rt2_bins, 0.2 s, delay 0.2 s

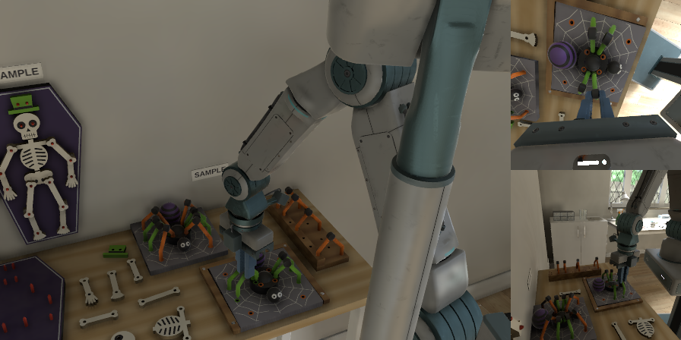R 393 214 92, 1 -1 -100, -85 -52 0, 13. Base. Camera -430 365 846, 83 -17 -52, -18 -98 2

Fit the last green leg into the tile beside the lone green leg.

0 128 129 125 128 131 127 255 128 128 128
